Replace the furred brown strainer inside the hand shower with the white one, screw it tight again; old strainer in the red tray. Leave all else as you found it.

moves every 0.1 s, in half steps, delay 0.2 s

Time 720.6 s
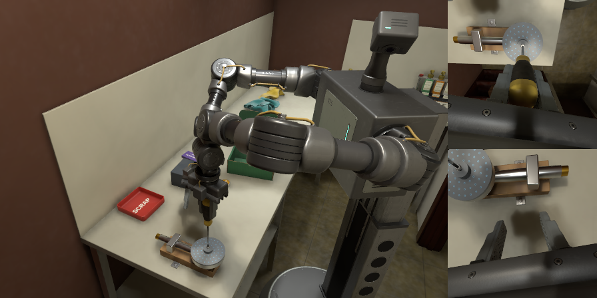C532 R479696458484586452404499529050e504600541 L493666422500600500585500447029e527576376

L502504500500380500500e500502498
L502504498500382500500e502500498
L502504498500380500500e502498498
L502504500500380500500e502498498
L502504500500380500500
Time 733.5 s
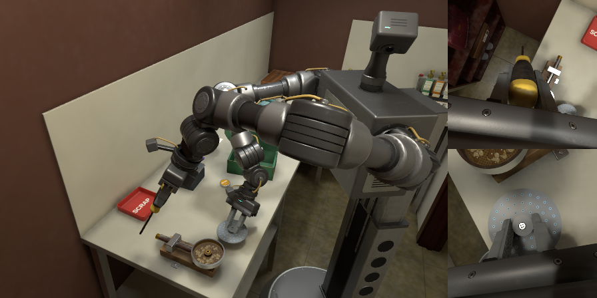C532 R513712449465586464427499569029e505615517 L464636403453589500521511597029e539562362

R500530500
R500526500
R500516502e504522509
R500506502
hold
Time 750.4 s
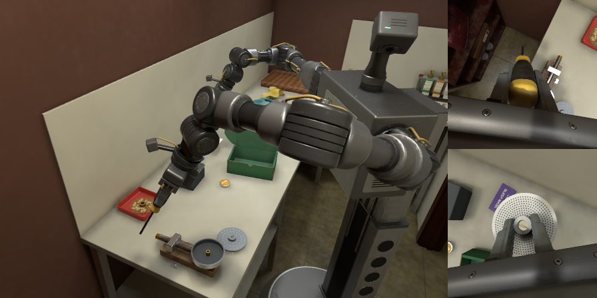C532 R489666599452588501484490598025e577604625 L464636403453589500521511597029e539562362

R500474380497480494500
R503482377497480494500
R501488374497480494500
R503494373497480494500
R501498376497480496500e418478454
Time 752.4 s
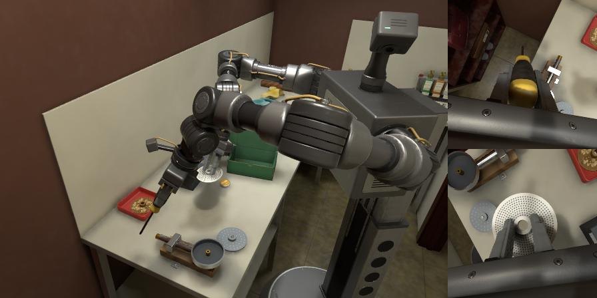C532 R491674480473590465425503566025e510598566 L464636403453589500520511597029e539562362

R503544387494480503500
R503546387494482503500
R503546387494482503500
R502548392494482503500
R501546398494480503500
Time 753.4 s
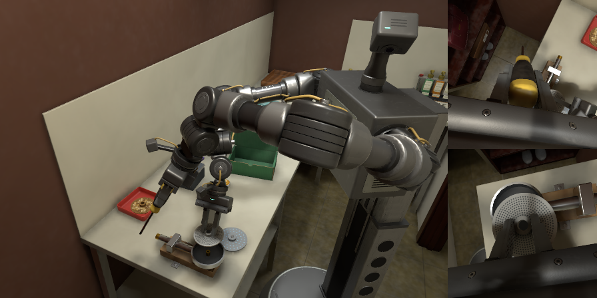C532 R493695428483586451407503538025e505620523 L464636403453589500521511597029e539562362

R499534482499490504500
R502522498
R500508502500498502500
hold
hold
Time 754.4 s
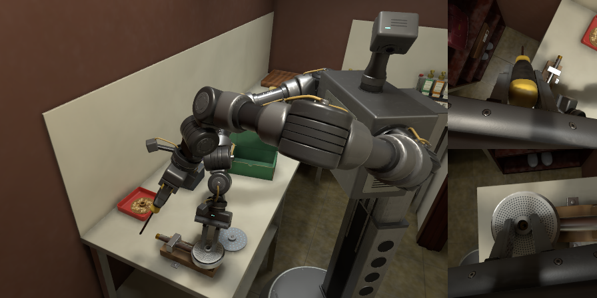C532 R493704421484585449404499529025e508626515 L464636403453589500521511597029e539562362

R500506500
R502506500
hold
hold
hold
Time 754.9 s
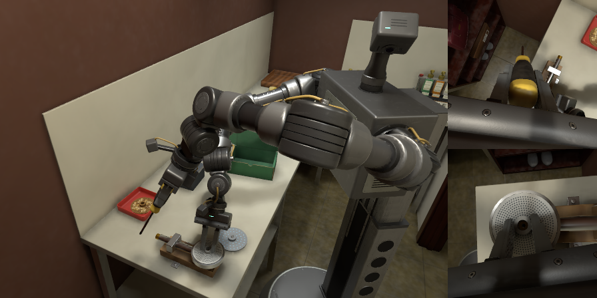C532 R493705421484585449404499529025e508626515 L464636403453589500521511597029e539562362

R500506500
R500514500
R500518500
R500516500
R500510500
hold
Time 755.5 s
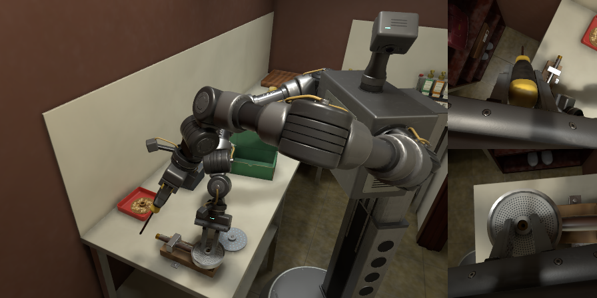C532 R493707421484585449404499529025e508628515 L464636403453589500521511597029e539562362

hold
R500500500500500500517
hold
hold
hold
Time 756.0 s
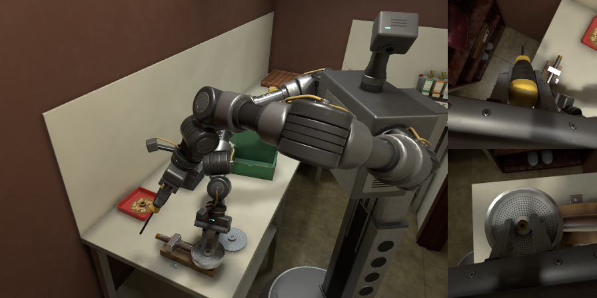C532 R493709421484585449404500529030e509629515 L464636403453588500521511597029e539562362

R502498502
R502482502
R502464502500502500506
R508444511500506500500
R517440525500512500500
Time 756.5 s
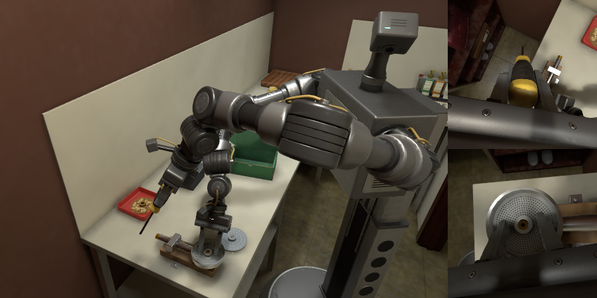C532 R493707421484585449404500529048e508628515 L464636403453589500521511597029e539562362

R534450549500522500500e487468541
R549472568502530498500
R558502579502536498500
R558524581504538497500
R557544575504536499500
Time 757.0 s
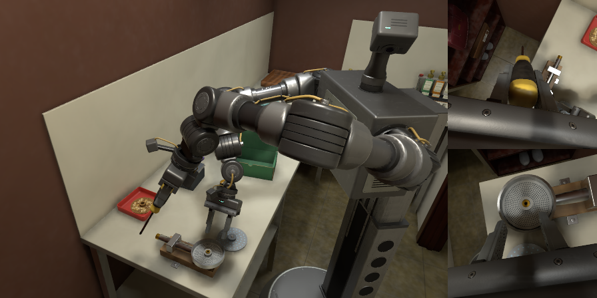C532 R500696431476585453411500545048e506621522 L464636403453589500521511597029e539562362

R551550568502532500500
R541548553502526500500
R528534540502518498500
R514518520502510500500
hold
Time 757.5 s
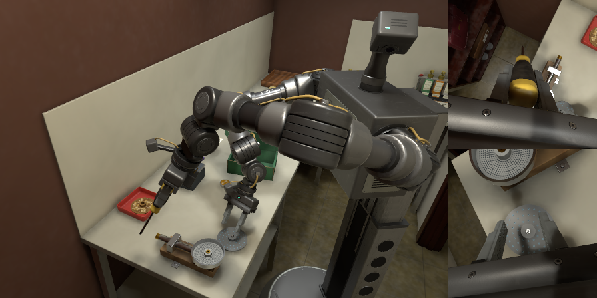C532 R512706448465586462426500567048e507629528 L464636403453589500521511597029e539562362

hold
hold
hold
R500518502
R500538502
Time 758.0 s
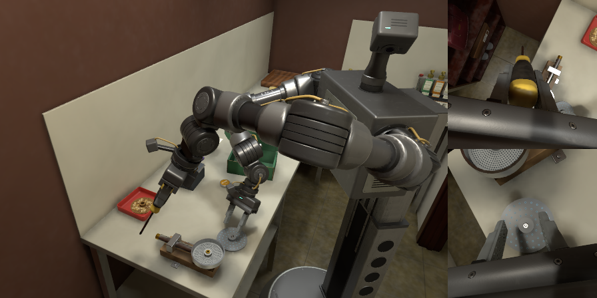C532 R513707449464586464428499569048e507631527 L464636403453589500521511597029e539562362

R502554502
R500554500
R502548500
R500536502
R502520500
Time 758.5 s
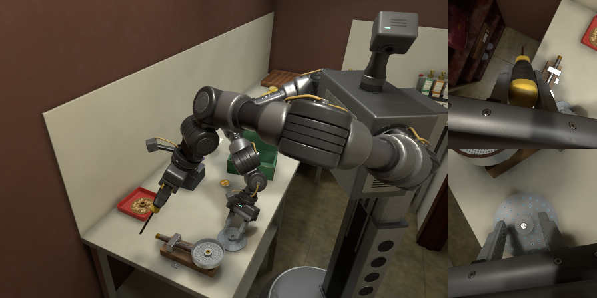C532 R513718449465586464428499569048e510638529 L464636403453589500521511597029e539562362

hold
R502500500
R500498500500500498460
R500498500500500498460
R500500500500500500460
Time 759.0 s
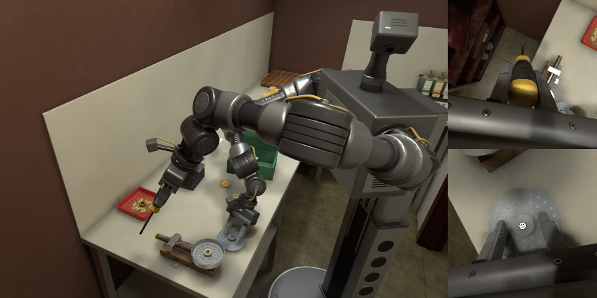C532 R514721449465586464428499569048e511641530 L464636403453588500521511597029e539562362

R500500502500500500460
R500500500500500500471
R500500500
hold
hold
R500482500
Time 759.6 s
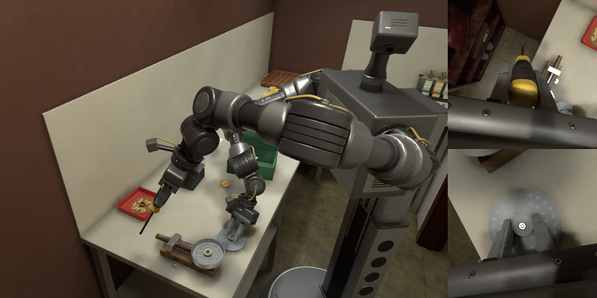C532 R513721449465586464428500569029e511641530 L464636403453589500521511597029e539562362

R500462500e488470492
R500440498e483456487
R500428498e481444483
R499420496500498500500e480436481
R495410493500496500500
R492404489500494500500
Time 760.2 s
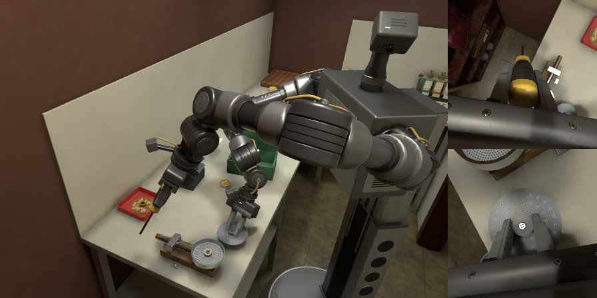C532 R513711449465586463428500569029e508634529 L464636403453589500521511597029e539562362

R486402482500492500500
R473420462500484500500
R459448443502474500500
R448486426500466500500
R442514421498462500500
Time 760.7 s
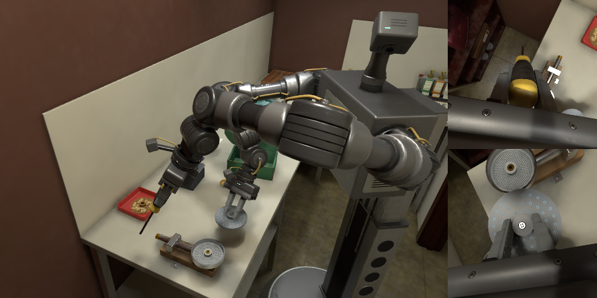C532 R510689445468586461423500564029e505616525 L464636403453588500521511597029e539562362

R443536425498464500500
R449542432498468502500
R459546443498472502500
R469544455498478500500
R481542475500488500500
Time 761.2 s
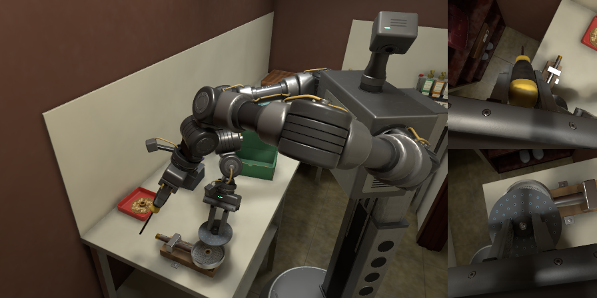C532 R497692427481587454408500539029e506619519 L464636403453589500521511597029e539562362

R490538492
R498524500
hold
hold
R502500500
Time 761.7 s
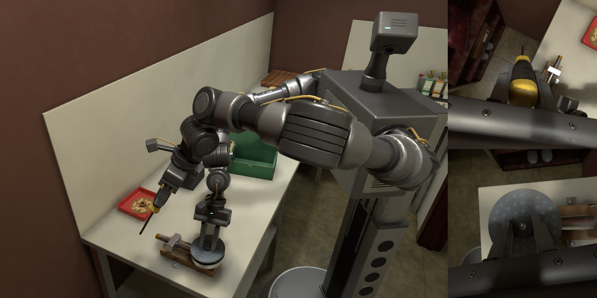C532 R493701421485586452404500530029e508625514 L464636403453589500521511597029e539562362

hold
R500502500500500500509
R502502500
R502504500
R502508500
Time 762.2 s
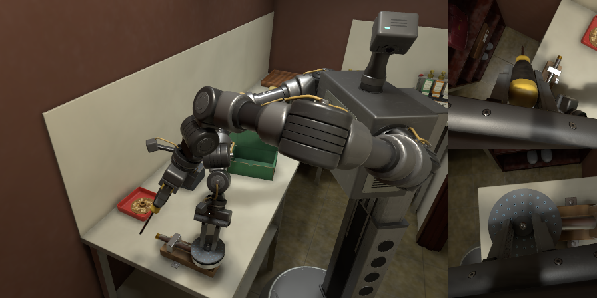C532 R493701421485586452405500530029e508625514 L464636403453589500521511597029e539562362

R500512502
R500512502
R500508502
hold
hold
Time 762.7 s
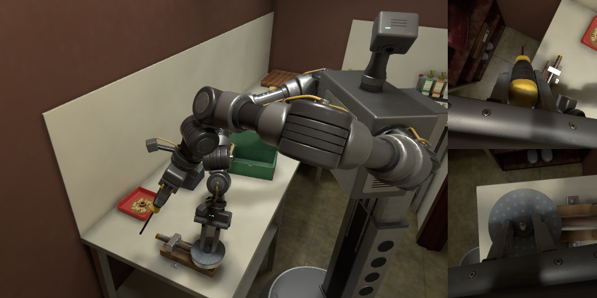C532 R493704421485586452404500530029e508626514 L464636403453589500521511597029e539562362

R500502500500500500517
hold
hold
hold
hold
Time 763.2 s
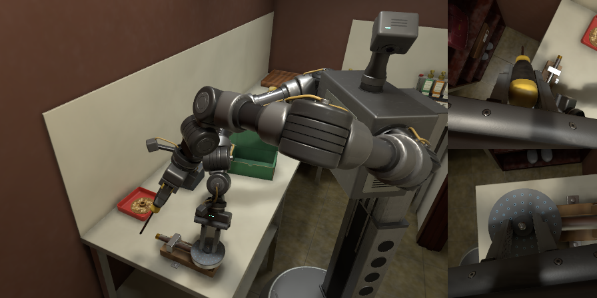C532 R493704421485586452405500530039e508626514 L464636403453588500521511597029e539562362

hold
R500496500
R500480500
R498460502500502498500
R488442512498514490500
R475434527496530478500
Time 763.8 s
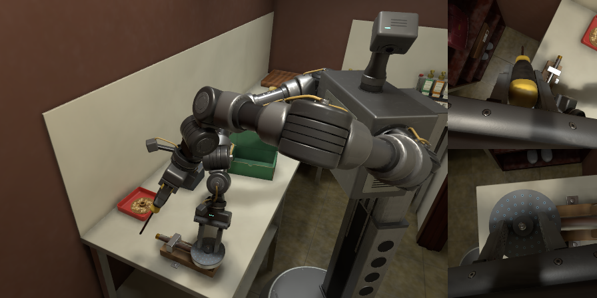C532 R493702421485586452405500530046e508626514 L464636403453589500521511597029e539562362

R455432543494548467500
R444436557494560458500 L503500504
R438440569495566454500 L514508512499500494500
R439444575497568454500 L533520522499500486500
R446446581500568455500 L556534536499500474500
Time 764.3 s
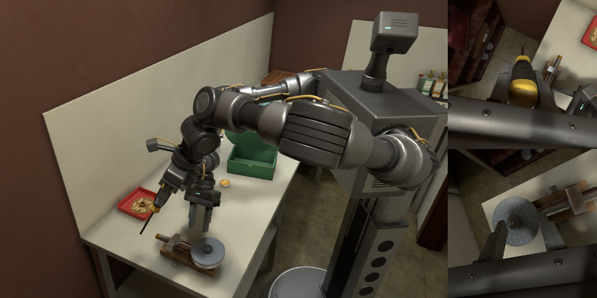C532 R484687430489588453423523560046e505619521 L464636403454589500521511597029e539562362

R454446590502568455500 L572544548500500465500e481502538
R465450596502566455500e495456552 L579548554501498461500e476506543
R472452601504568455500e497442558 L579548554501498461500e475512541
R479454604506568454500e502430563 L574546547499500464500e474518537
R487456604506570456500e506434564 L565542541500500469500e478520535
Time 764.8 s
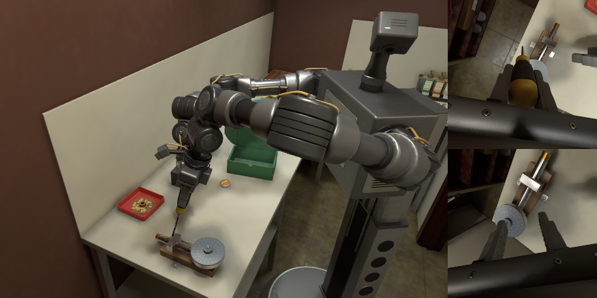C532 R472673451498590457481542589046e504611532 L479645413477597500522505597029e536563368

R493460603508570458500e509438561 L551538531499500476500
R498466598509568460500e511454559 L539534525501500482500
R501472579507560464500e511460547 L523530514500500488500
R502482555507546472500e509470527 L509526506
R501492528505526485500 L502518500
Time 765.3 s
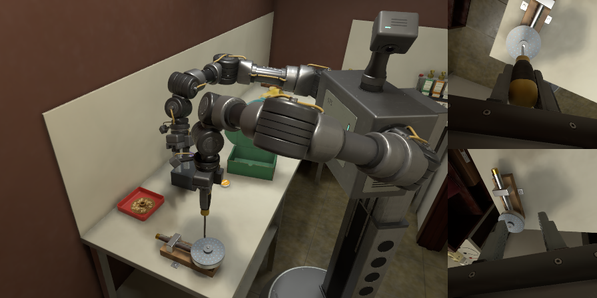C532 R469664476507592460548532582046e505596548 L492655422499600500522500597029e530567376

hold
hold
R502498500
hold
L502506502
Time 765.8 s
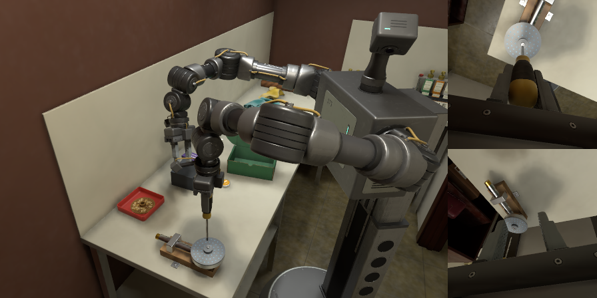C532 R469662482509592462563524573046e506593552 L493658422500600500522500597029e529570376

L502518500
L504528499
L504528497
L504522499
L502516500
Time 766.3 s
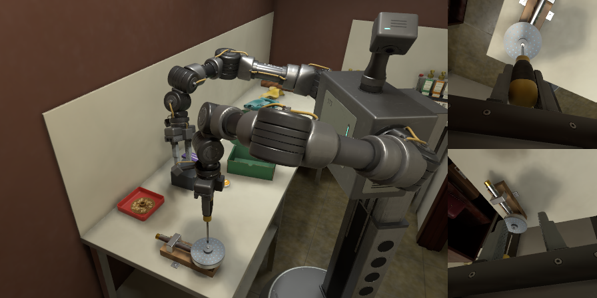C532 R469662482509592462563524574046e506593552 L493662422500600500522500597029e528572376

L500512502
L500510500
L500508500
hold
hold
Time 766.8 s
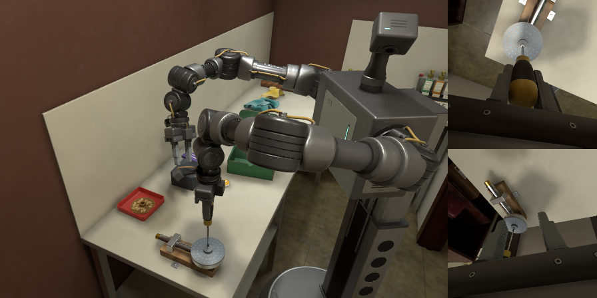C532 R469662482509592462563524574046e506593552 L494666422500600500522500597029e527575376

hold
L500504500500542500500
L500504498500584500500e503484506
L500504498500610500500
L498504500500612500500
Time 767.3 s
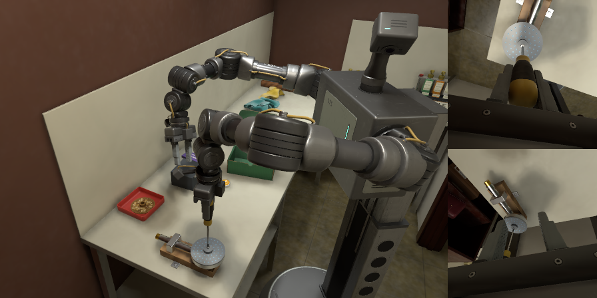C532 R469662482509592462563524574046e506593552 L494666422500600500538500592029e528575376

L498504500500612500500e503480514
L498504500500614500500
L498504500500614500500
L498504500500612500500e505480515
L498504500500612500500
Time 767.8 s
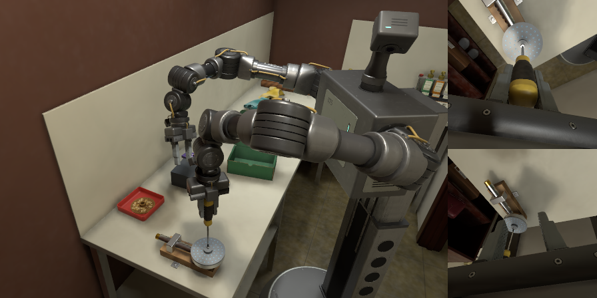C532 R469662482509592462563524574046e506592552 L493666422500600500597500523029e529569378

L500504500500612500500e501494506
L500504502500614500500
L500504500500612500500e498504500
L500504500502612500500
L500504500502612500500e500502500
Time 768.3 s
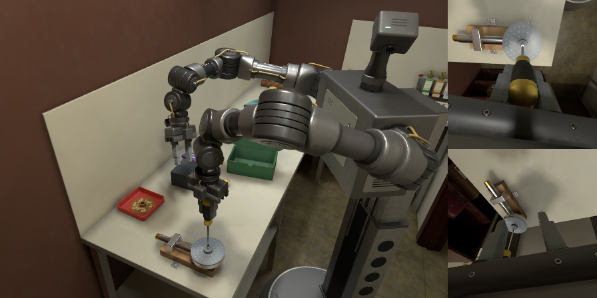C532 R469662482509592462563524574046e506592552 L493666422500600499575500434029e529566381

L500504502500614500500e498506498
L500504502500612500500
L500504502500614500500e498506498
L500504500502612500500
L502504502502612500500e500504498
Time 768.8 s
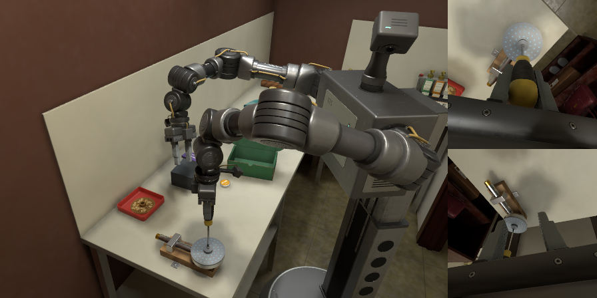C532 R469662482509592462563524574046e506592552 L493666423500600500490500401029e529566381

L502504500502612500500e499502496
L502504502500612500500
L502504500500614500500e497506496
R500502500 L502504500500614500500
L500504500502612500500e499508494
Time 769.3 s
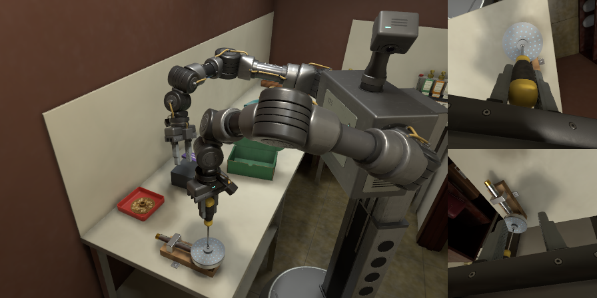C532 R469662482509592462563524574046e506592552 L493666423500600500413500451029e529565381

L500504500502612498500
L500504500500612500500e498506498
L502504500500612500500
L502504500500606500500e500500498
L500498498500570500500
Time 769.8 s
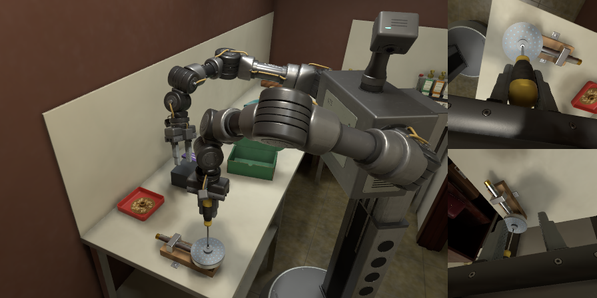C532 R469662482509592462563524574046e506592552 L494666423500600500409500542029e530565382

L500494500500524500500
L500494500502462500500
L500496500500416500500
L500498500500390500500
L500498500500382500500
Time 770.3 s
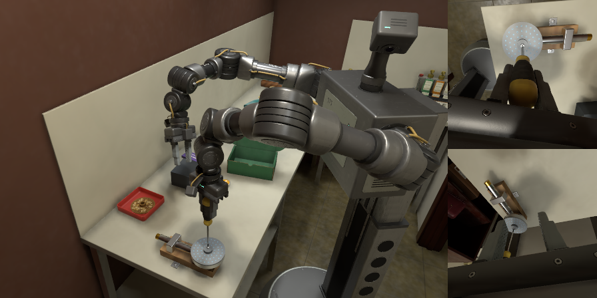C532 R469662482509592462563524574046e506592552 L494665423500600500421500562029e530565381

L500500500500384500500
L498500500500384500500
L498500500500384500500e495518495
L500500500500382500500
L500500500500382500500e498508498
